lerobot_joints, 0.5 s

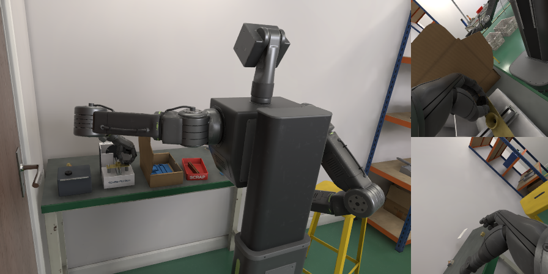R joints -56 16 -7 128 63 43 35, 289 -261 90, 96 28 5, 28 -96 4, 81, tips 13 -10 103, 18 89 104, 3 90 105, -11 90 102, -24 88 86. L joints 87 64 -104 80 131 -70 -94, 482 328 100, 1 -1 -100, 12 99 0, 15, tips 15 -26 104, 21 -53 104, 5 -54 104, -8 -33 50, -18 -33 44. Torso joints 720. Base. Camera -691 529 653, 85 -40 -34, -40 -91 8
{"right_j1.pos": -56.3, "right_j2.pos": 15.5, "right_j3.pos": -7.1, "right_j4.pos": 127.6, "right_j5.pos": 63.3, "right_j6.pos": 43.3, "right_j7.pos": 34.9, "right_grip.pos": 100, "right_thumb_x.pos": 12.6, "right_thumb_y.pos": -10.4, "right_thumb_z.pos": 103.3, "right_index_x.pos": 17.7, "right_index_y.pos": 89.0, "right_index_z.pos": 104.3, "right_middle_x.pos": 3.3, "right_middle_y.pos": 89.7, "right_middle_z.pos": 105.3, "right_ring_x.pos": -10.5, "right_ring_y.pos": 89.9, "right_ring_z.pos": 102.2, "right_little_x.pos": -23.6, "right_little_y.pos": 87.9, "right_little_z.pos": 85.7, "left_j1.pos": 86.6, "left_j2.pos": 63.9, "left_j3.pos": -104.3, "left_j4.pos": 80.5, "left_j5.pos": 130.7, "left_j6.pos": -70.1, "left_j7.pos": -93.5, "left_grip.pos": 19, "left_thumb_x.pos": 14.6, "left_thumb_y.pos": -25.6, "left_thumb_z.pos": 104.1, "left_index_x.pos": 20.6, "left_index_y.pos": -53.1, "left_index_z.pos": 104.5, "left_middle_x.pos": 4.8, "left_middle_y.pos": -54.1, "left_middle_z.pos": 104.3, "left_ring_x.pos": -8.1, "left_ring_y.pos": -33.4, "left_ring_z.pos": 49.7, "left_little_x.pos": -17.6, "left_little_y.pos": -33.0, "left_little_z.pos": 44.4, "t1.pos": 719.8, "forward.pos": 0.0, "left.pos": 0.0, "turn_left.pos": 0.0}

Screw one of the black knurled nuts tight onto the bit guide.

{"right_j1.pos": -56.2, "right_j2.pos": 15.7, "right_j3.pos": -7.1, "right_j4.pos": 127.6, "right_j5.pos": 63.5, "right_j6.pos": 43.4, "right_j7.pos": 34.9, "right_grip.pos": 100, "right_thumb_x.pos": 12.5, "right_thumb_y.pos": -10.3, "right_thumb_z.pos": 103.3, "right_index_x.pos": 17.8, "right_index_y.pos": 89.0, "right_index_z.pos": 104.3, "right_middle_x.pos": 3.3, "right_middle_y.pos": 89.6, "right_middle_z.pos": 105.3, "right_ring_x.pos": -10.6, "right_ring_y.pos": 89.9, "right_ring_z.pos": 102.2, "right_little_x.pos": -23.6, "right_little_y.pos": 87.8, "right_little_z.pos": 85.8, "left_j1.pos": 95.0, "left_j2.pos": 53.9, "left_j3.pos": -119.1, "left_j4.pos": 71.5, "left_j5.pos": 137.6, "left_j6.pos": -80.7, "left_j7.pos": -115.8, "left_grip.pos": 2, "left_thumb_x.pos": 11.4, "left_thumb_y.pos": -40.7, "left_thumb_z.pos": 99.3, "left_index_x.pos": 19.0, "left_index_y.pos": -46.0, "left_index_z.pos": 103.0, "left_middle_x.pos": 5.1, "left_middle_y.pos": -47.8, "left_middle_z.pos": 102.3, "left_ring_x.pos": -8.1, "left_ring_y.pos": -34.4, "left_ring_z.pos": 48.1, "left_little_x.pos": -17.5, "left_little_y.pos": -33.8, "left_little_z.pos": 43.3, "t1.pos": 719.7, "forward.pos": 0.1, "left.pos": -0.1, "turn_left.pos": 0.0}
